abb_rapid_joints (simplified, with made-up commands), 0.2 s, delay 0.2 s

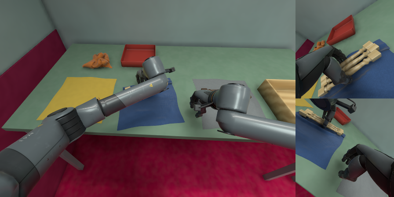R joints 27 85 -49 141 34 -62 73, 480 -206 63, 0 1 -100, 100 7 0, 32, tips 17 23 123, 26 71 125, 6 71 125, -15 71 121. L joints 55 17 -57 77 18 -89 84, 667 4 31, 2 0 -100, -92 -39 -1, 55, tips 17 -11 124, 27 -82 125, 6 -82 125, -16 -82 121. Torso joints 584. Base. Head 0 49. Camera 129 0 537, 66 0 -75, 0 -100 0
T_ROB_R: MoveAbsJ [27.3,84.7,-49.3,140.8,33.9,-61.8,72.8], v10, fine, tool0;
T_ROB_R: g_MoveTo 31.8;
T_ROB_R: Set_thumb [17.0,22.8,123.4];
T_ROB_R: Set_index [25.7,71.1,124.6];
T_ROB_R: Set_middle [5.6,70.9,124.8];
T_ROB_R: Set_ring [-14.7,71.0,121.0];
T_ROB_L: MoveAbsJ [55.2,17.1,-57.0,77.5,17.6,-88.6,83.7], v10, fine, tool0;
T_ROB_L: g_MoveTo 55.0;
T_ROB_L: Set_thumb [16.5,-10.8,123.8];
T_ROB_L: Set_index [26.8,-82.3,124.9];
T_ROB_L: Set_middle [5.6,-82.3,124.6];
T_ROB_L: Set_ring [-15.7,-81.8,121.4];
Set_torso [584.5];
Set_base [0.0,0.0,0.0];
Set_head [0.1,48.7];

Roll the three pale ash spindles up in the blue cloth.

T_ROB_R: g_MoveTo 32.1;
T_ROB_R: Set_thumb [17.1,22.7,123.5];
T_ROB_R: Set_index [25.3,71.2,124.6];
T_ROB_R: Set_middle [5.6,70.8,124.8];
T_ROB_R: Set_ring [-14.9,71.1,121.0];
T_ROB_L: MoveAbsJ [56.6,18.0,-55.9,76.4,19.2,-86.7,80.2], v80, fine, tool0;
T_ROB_L: g_MoveTo 40.2;
T_ROB_L: Set_thumb [17.6,-25.3,122.7];
T_ROB_L: Set_index [25.8,-74.8,123.8];
T_ROB_L: Set_middle [5.6,-78.0,124.2];
T_ROB_L: Set_ring [-15.7,-79.8,121.3];
Set_head [0.2,48.6];
